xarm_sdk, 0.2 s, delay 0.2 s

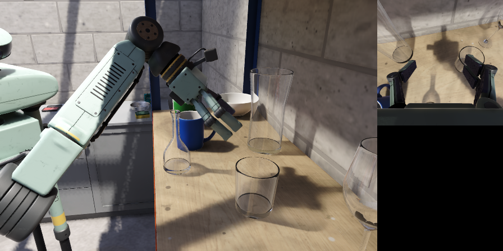R 705 288 146, 64 38 -67, 51 -86 0, 103. Camera 969 -200 352, -57 74 -37, 79 61 -1
arm.set_servo_cartesian([705.3, 288.3, 145.8, -180.0, -47.6, 30.5])
arm.set_gripper_position(728)

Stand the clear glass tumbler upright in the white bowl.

arm.set_servo_cartesian([739.5, 218.0, 122.1, -180.2, -47.2, 23.0])
arm.set_gripper_position(850)
